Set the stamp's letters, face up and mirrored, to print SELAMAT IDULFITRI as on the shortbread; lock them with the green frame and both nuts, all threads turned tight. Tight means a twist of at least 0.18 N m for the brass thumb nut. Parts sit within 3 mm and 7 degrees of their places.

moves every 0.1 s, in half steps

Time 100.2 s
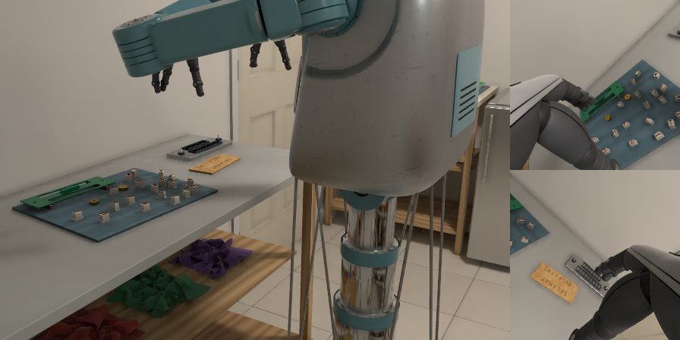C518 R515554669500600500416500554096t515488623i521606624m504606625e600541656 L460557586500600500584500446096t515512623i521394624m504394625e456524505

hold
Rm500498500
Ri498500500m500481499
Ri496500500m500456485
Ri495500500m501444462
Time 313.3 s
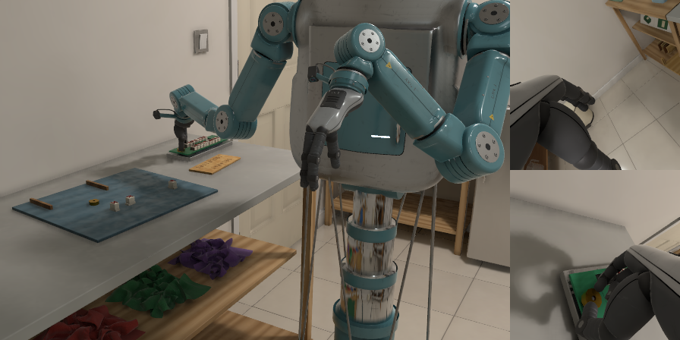C518 R444630711500600499501501600009t518530606i517565608m506543569e488586629 L532573478500600500549500587096t515512623i521394624m504394625e600571498

R502500499502570499500m500500497
hold
R500500500503506500500m500500497
hold
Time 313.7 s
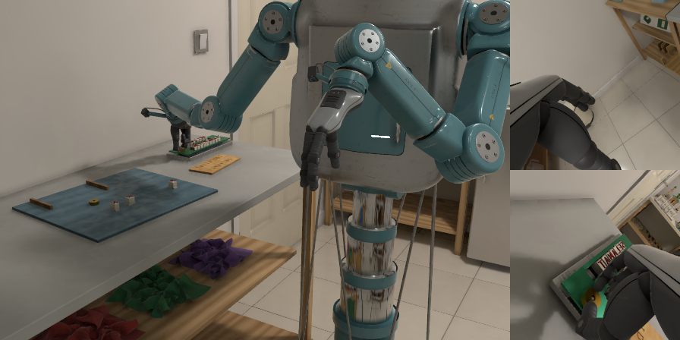C518 R444630710500600500531500595009t518530606i518564608m506544566e481582629 L533573478500600500549500587096t515512623i521394624m504394625e600571498

hold
R500500500500524500500t500506498i501493497m500501499
R500500500500538500500t500502499i500498499m500501500
R500502500499488498500t500499500i500501500m500500501
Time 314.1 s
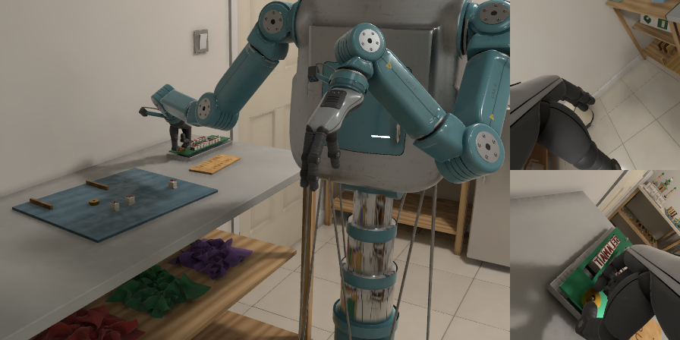C518 R444630710500600500545500589010t518530606i518565608m506544564e478579630 L533573478500600500549500587096t515512623i521394624m504394625e600571498

R501502502499422498500t500498500i500502500
R501502502500388500500i500502500
R500500503501382502500t500498500
R498500501501382502500
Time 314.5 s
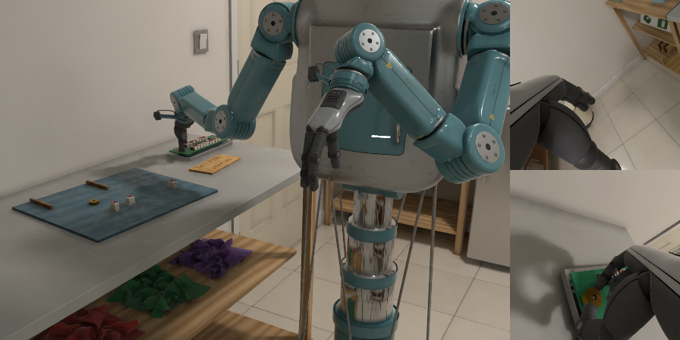C518 R444631710501600499477501597013t518528606i518567608m506544565e493588629 L533573478500600500549500587096t515512623i521394624m504394625e600571498

R498498501501382502500
R498498501498382501500m500500503
R500498503498390501500
R501498502500430503500m500500503
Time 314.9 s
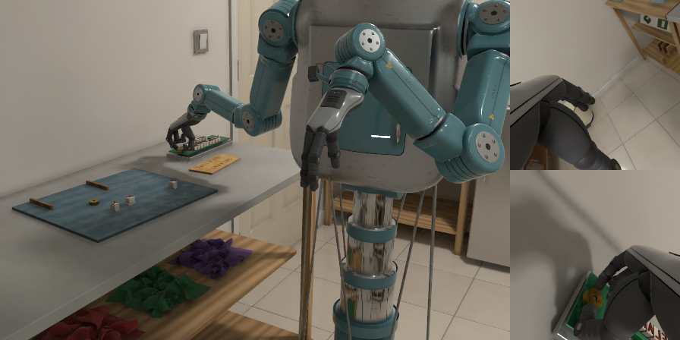C518 R444631711501600500417501555013t518527606i518567608m506544567e510586646 L533573478500600500549500587096t515512623i521394624m504394625e600571498

Rt499500500m500500503
R499498498498494501500m500500504
Rm500500504
Ri499500499m500500504
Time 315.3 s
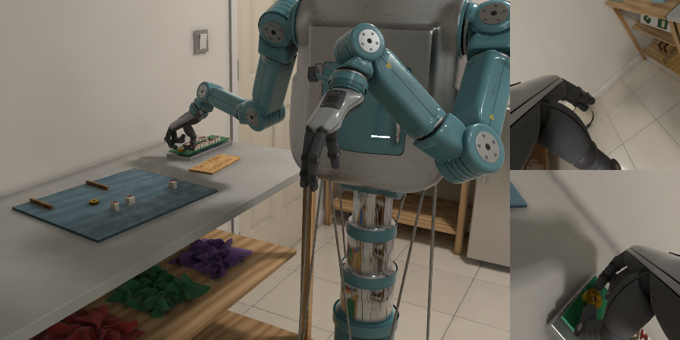C518 R444630711500600500407500536013t517527606i518567608m506543571e511584649 L532573478500600500549500587096t515512623i521394624m504394625e600571498

R500502500500496500500t500502501i500497500
R498502501500476500500t500505501i500495500
R498502501500466500500t500503500i500498500
R500502500499516498500t500501499i500499499
